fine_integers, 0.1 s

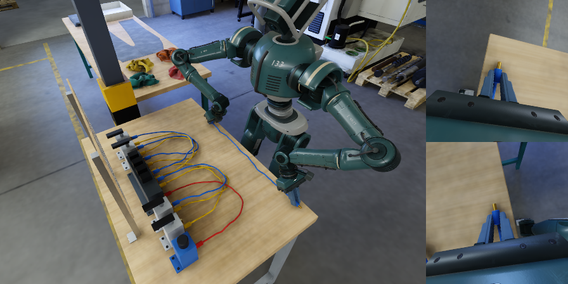R 246 -233 16, -2 -49 -87, -100 1 2, 14. L 246 385 15, 1 50 -86, 100 -1 0, 14. Base. Camera 796 648 870, -38 -60 -70, -83 55 -2
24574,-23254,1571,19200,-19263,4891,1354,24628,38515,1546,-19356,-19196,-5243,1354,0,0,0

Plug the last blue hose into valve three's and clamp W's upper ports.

24664,-23154,2271,19383,-19111,4941,0,24718,38416,2247,-19540,-19043,-5292,0,-15,-1,1
